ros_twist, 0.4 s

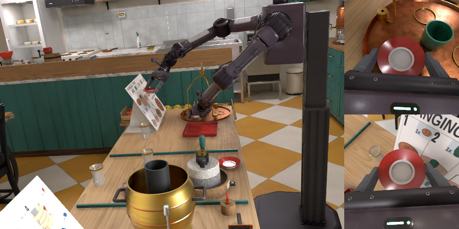R 757 -9 228, 43 57 -70, 79 -61 0, 93. L 534 -151 23, 42 -66 -62, -85 -53 0, 94. Base. Camera 88 1716 651, 29 -91 -30, -96 -28 -10

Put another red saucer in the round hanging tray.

right_twist: {linear: {x: 0.000, y: 0.000, z: 0.000}, angular: {x: 0.00, y: 0.00, z: 0.00}}
right_gripper: {position: 0.087}
left_twist: {linear: {x: 0.000, y: 0.000, z: 0.000}, angular: {x: 0.00, y: 0.00, z: 0.00}}
left_gripper: {position: 0.108}
cmd_vel: {linear: {x: 0.000, y: 0.000}, angular: {z: 0.000}}
